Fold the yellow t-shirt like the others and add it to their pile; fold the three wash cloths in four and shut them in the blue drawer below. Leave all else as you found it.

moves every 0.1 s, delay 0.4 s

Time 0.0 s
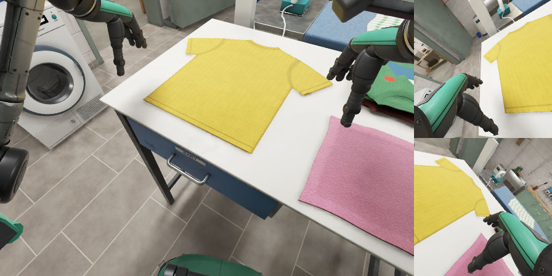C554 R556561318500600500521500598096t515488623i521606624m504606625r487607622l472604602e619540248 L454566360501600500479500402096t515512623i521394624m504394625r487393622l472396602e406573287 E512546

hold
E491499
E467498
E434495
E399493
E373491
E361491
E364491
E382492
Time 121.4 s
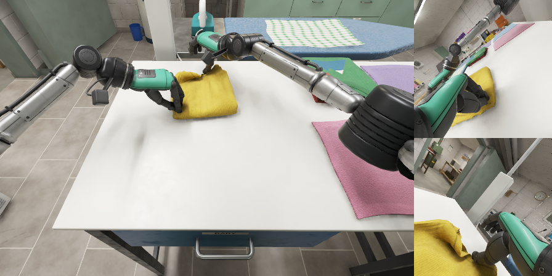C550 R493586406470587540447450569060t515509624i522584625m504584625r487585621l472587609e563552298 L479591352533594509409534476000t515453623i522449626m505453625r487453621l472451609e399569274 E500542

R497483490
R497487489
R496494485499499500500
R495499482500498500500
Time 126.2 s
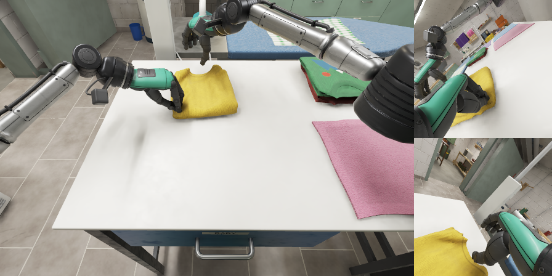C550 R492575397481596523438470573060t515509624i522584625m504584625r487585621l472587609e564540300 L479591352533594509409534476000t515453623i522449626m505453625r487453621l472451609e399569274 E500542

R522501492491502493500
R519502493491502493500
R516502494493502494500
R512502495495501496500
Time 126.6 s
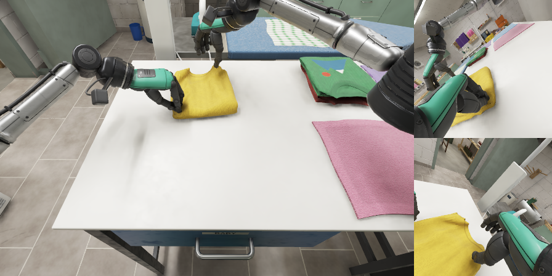C550 R502576393493599510437488577060t515509624i522584625m504584625r487585621l472587609e566536300 L479591352533594509409534476000t515453623i522449626m505453625r487453621l472451609e399569274 E500542

R509503496496500497500
R506506498497500498500
R503509499
R502514499
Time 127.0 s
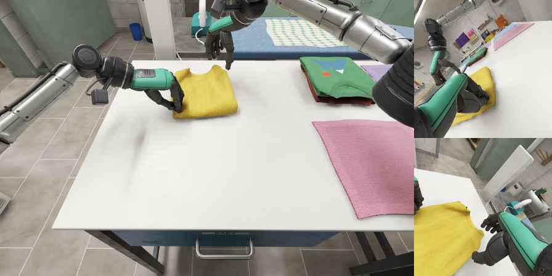C550 R509577390502600499439502579060t515509624i522584625m504584625r487585621l472587609e566534300 L479591352533594509409534476000t515453623i522449626m505453625r487453621l472451609e399569274 E500542

R501517499500500499500
R501519499e500505500
R501518499
R501513500
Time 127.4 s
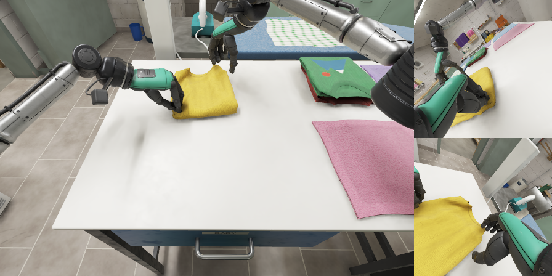C550 R512580389504600495439506579060t515509624i522584625m504584625r487585621l472587609e567535300 L479591352533594509409534476000t515453623i522449626m505453625r487453621l472451609e399569274 E500542

R500510500499500500500
R500505500
hold
Ri499500500
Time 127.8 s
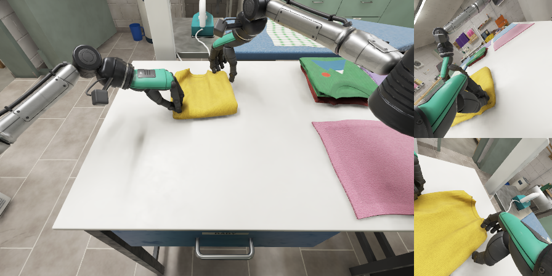C550 R512587389505600495439507579060t515509624i522584625m504584625r487585621l472587609e567537300 L479591352533594509409534476000t515453623i522449626m505453625r487453621l472451609e399569274 E500542

hold
hold
hold
R500497499 L500497500
R500493498501501500500 L499494500
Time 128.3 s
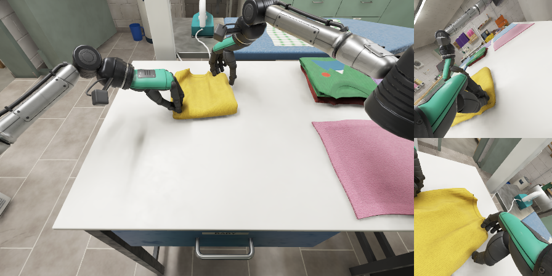C550 R512589389505600494439507579060t515509624i521584625m504584625r487585621l472587609e566539300 L479591352533594509409534476000t515453623i522449626m505453625r487453621l472451609e399569274 E500542

R499487498502501501500 L497489499500499501500
R499483497502501501500 L496485499500498501500
R499480495502501502500 L495482499500498502500
R499480494502501502500 L495482499499498502500
R499484494502501502500 L495483499499498501500
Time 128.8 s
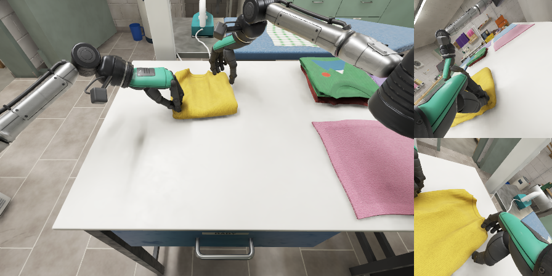C550 R512588388505600495440507580060t515509624i521584625m504584625r487585621l472587609e567538300 L479590352533594509409534476000t515453623i522449626m505453625r487453621l472451609e399568274 E500542

R499488494503502502500r500501500l500501500 L494485499500497501500
R498492492503503502500 L492487498500497502500
R497495490503503502500t500499500i500501500m500501500e516495494 L491489497499496502500t500504501i499501499m499497500r500496500l500496500
R496497486504503503500 L489490495499495502500
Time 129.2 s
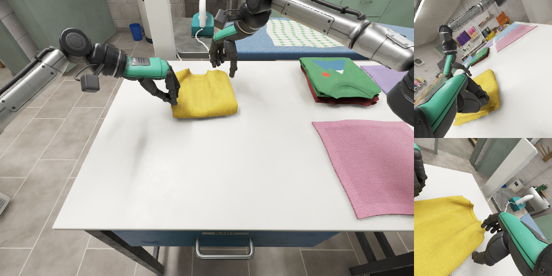C550 R512580387502600498441502581060t515509624i521584625m504584625r487585621l472587609e572536299 L477583352530595509409532473000t515453623i522449626m505453625r487453621l472451609e398566274 E500542

R495498483505504503500m500501500r500501500l500501500 L486490493499494503500t501498499i499504498m499498499
R494499480505505504500m500501500 L484491492499494504500t503479491i498514494m500504497l500499500
R494498478506506504500t500499500i500501500m500501500 L482490491498493504500i498514495e484487488
R493498476506506504500 L480490490498492503500t502488495i499510497m500502499
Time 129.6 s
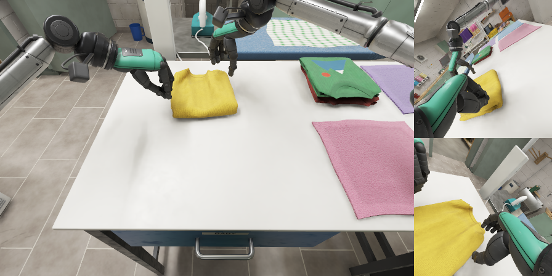C550 R510577384499600503444497583061t515509624i521585625m504585625r487585621l472588609e578534297 L474578351528596510410530468000t515455624i522447626m504452625r487451621l472449609e395563273 E500542

R492498475506507504500t500498500i500501500m500501500r500501500l500501500 L479490489498491503500t501500499i500505498m500499500
R491499474507507504500m500501500 L479492488498491504500t500503500i501503499m500499501
R491499473507507503500i500501500m500501500r500501500 L478491488498491504500t500501500
R492499473507507503500m500501500e510501494 L478492488498491504500t500498499i500503499
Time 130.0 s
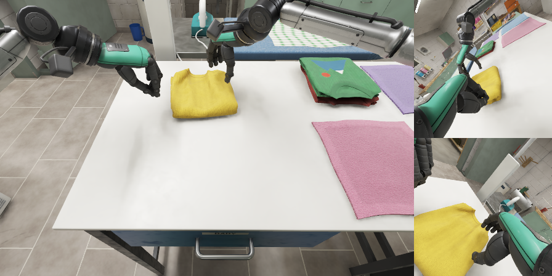C550 R508576376494599512451487586062t515508624i521585625m504586625r487586621l472589609e586534294 L466574348522597510412524459000t514453623i521446626m504451624r487449621l472447609e390559269 E500542

R492499474507507503500i500501500m500501500r500501500 L479492488497491504500t500498499
R491499475507507503500 L480493489497492504500
R492500476506506503500t500499500i500501500m500501500r500501500l500501500 L480493490498492503500
R493499478506506502500 L482494491498493503500
